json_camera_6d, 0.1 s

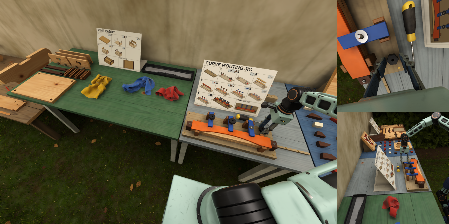R 557 100 777, 0 60 80, 29 -76 58, 46. Base. Camera 1528, 0 -61 -79
{"arm": {"position": [0.557, 0.100, 0.777], "rotation": [-0.957, -0.230, 0.177, 0.290, -0.762, 0.578], "gripper": 0.046}, "base": [0.000, 0.000, 0.000]}

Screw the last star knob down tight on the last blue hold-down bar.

{"arm": {"position": [0.557, 0.100, 0.777], "rotation": [-0.957, -0.229, 0.177, 0.290, -0.763, 0.578], "gripper": 0.024}, "base": [0.000, 0.000, 0.000]}
